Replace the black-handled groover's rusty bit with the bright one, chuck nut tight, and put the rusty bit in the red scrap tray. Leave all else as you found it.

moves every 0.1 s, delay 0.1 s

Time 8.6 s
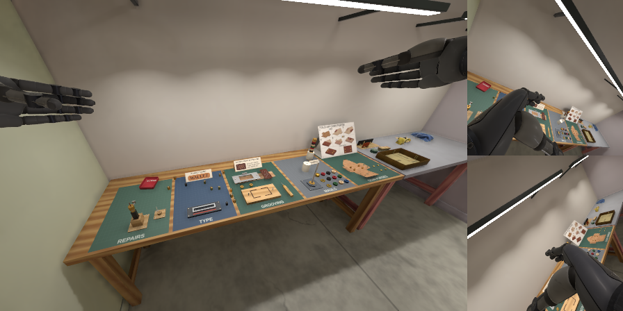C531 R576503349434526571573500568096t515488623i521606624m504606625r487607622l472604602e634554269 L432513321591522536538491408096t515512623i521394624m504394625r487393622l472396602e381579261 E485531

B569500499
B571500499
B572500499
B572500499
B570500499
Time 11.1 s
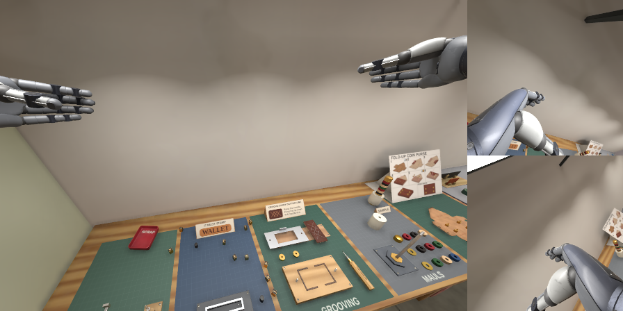C531 R576503349434526571573500568096t515488623i521606624m504606625r487607622l472604602e634554270 L432513320591522535538491408096t515512623i521394624m504394625r487393622l472396602e381579267 E485531

B505500568
R499500499 B506500573
B506500576
L499500499 B506500577
B506500576
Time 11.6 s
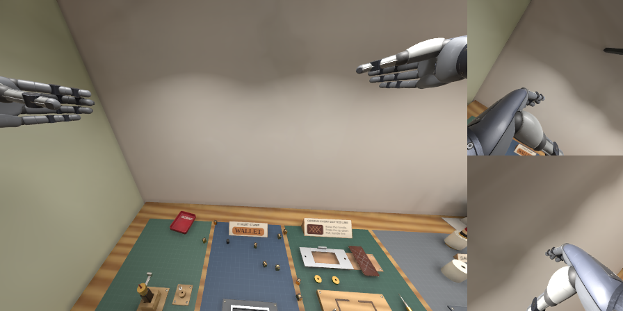C531 R576503349434526570573500568096t515488623i521606624m504606625r487607622l472604602e634554270 L431513320591522535538491408096t515512623i521394624m504394625r487393622l472396602e381579268 E485531

B506500574
B505500570
B505500563
B505500555
B504500546
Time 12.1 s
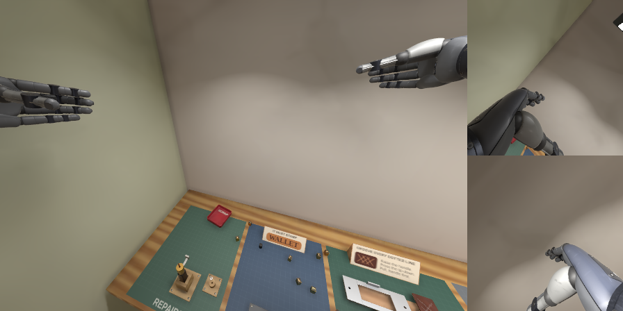C531 R576503349434526571573500568096t515488623i521606624m504606625r487607622l472604602e634554271 L431513320591522535538491408096t515512623i521394624m504394625r487393622l472396602e381579267 E485531

R502500500 L502500501 B502500535
B502500523
L502499499 B501500512
R503500498 L502499500
R502500499
